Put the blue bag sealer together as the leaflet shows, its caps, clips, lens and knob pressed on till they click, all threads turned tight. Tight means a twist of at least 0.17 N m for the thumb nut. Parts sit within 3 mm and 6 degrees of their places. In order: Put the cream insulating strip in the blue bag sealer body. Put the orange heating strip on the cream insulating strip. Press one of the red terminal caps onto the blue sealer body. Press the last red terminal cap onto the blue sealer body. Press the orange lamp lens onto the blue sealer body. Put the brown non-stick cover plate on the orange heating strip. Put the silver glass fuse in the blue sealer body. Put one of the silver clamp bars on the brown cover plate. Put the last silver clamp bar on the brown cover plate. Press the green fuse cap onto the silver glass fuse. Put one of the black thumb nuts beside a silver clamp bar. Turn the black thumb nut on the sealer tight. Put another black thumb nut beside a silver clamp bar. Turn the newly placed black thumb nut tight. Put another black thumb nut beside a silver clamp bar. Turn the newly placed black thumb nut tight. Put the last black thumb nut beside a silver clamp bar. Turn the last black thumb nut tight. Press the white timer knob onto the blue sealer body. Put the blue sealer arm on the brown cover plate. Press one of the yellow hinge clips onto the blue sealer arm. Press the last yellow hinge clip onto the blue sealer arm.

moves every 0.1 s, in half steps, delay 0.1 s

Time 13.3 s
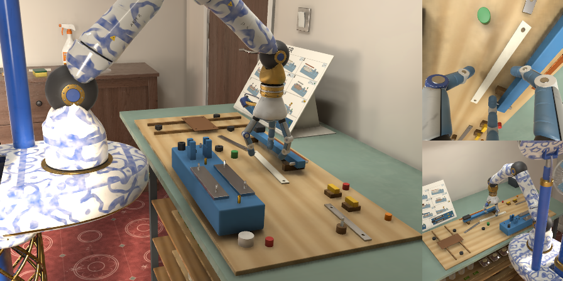C518 R540601534500600500597500526073t500456646i538522646m461522646e478490514

R500530500
R500530500
R500528500
R500522500
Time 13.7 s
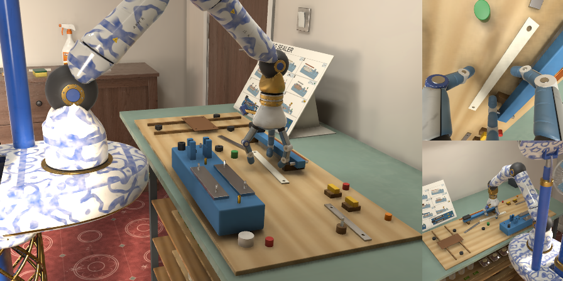C518 R540607534500600500597500526073t500456646i538522646m461522646e480493515

R500512500
R500506500
hold
Rm500501501
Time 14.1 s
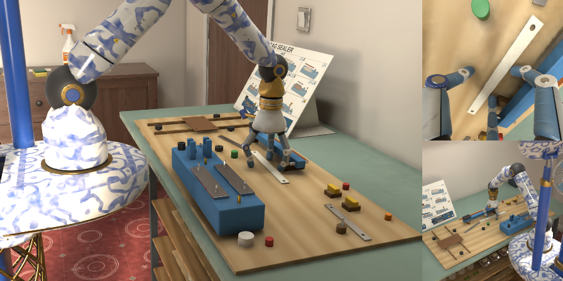C518 R540608534501600500597499526073t500456646i538522646m461521646e481493515

Rt500503500i498499501m503500501
Rt500505500i496498500m504498500
Rm505498500
Rt500505500
Rt500505500i496498500
